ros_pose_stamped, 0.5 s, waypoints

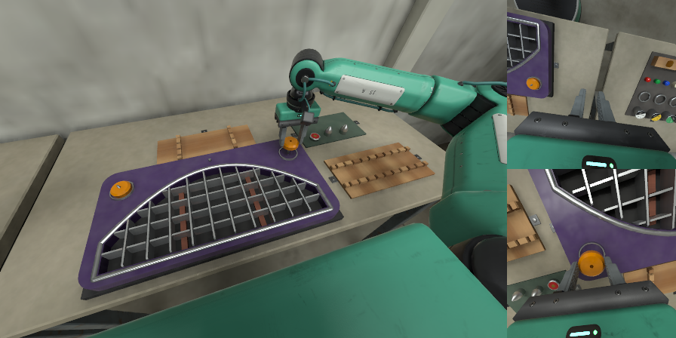R 514 -263 953, -1 1 -100, 11 99 1, 49. L 413 483 1107, 0 0 -100, -1 100 0, 22. Base. Head -17 50. Camera 127 -22 1343, 61 -19 -77, -29 -96 0
right_pose: {position: {x: 0.5140, y: -0.2628, z: 0.9527}, orientation: {x: -0.055, y: -0.998, z: -0.006, w: 0.003}}
right_gripper: {position: 0.0494}
left_pose: {position: {x: 0.4130, y: 0.4827, z: 1.1073}, orientation: {x: -0.003, y: 1.000, z: 0.000, w: 0.002}}
left_gripper: {position: 0.0224}
base: {forward: 0.0000, left: 0.0000, turn_left: 0.000}
head: {pan: -0.296, tilt: 0.874}

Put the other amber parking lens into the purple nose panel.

right_pose: {position: {x: 0.5138, y: -0.2630, z: 0.9459}, orientation: {x: -0.055, y: -0.998, z: -0.006, w: 0.003}}
right_gripper: {position: 0.0398}
